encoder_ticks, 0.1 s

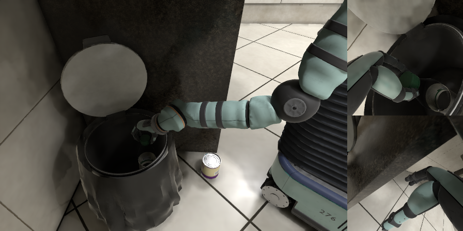R joints 153 31 -107 118 -127 82 -81, 497 57 749, 0 0 -100, 100 0 0, 81, tips 13 -10 103, 18 89 104, 3 90 105. L joints 32 21 23 62 22 -30 10, 578 478 332, 15 6 -99, -91 -37 -16, 28, tips 13 -18 104, 18 -58 105, 3 -58 105. Torso joints 24. Camera 156 772 884, 52 -54 -66, -73 -68 -2
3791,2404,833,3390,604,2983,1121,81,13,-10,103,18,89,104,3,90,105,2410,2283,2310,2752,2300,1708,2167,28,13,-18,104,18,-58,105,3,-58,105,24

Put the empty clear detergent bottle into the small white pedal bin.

3791,2404,833,3390,604,2983,1121,81,13,-10,103,18,89,104,3,90,105,2466,2321,2243,2559,2332,1852,2108,13,14,-34,101,17,-47,103,4,-52,103,24
